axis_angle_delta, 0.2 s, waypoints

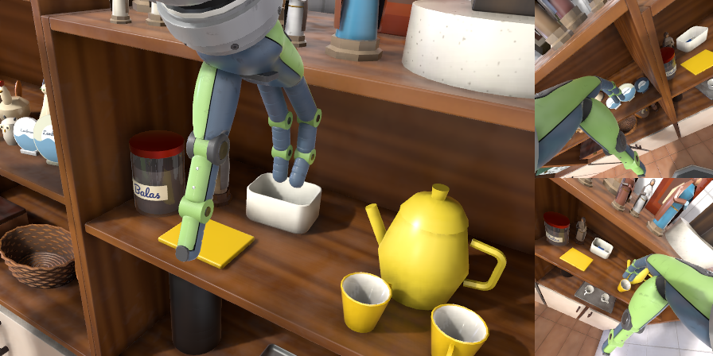R 426 -520 227, 0 0 -100, 100 0 0, 118, tips 15 -28 141, 23 110 144, 6 110 144. L 441 -6 197, 0 0 -100, -100 0 0, 118, tips 15 27 141, 23 -110 144, 6 -110 144. Camera 165 -686 408, 77 44 -46, 52 -85 6

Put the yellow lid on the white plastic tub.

right position: 0.0 0.1 -2.4
left position: 0.0 0.1 -2.4; rotation: -0.79 -0.35 0.51 0.1
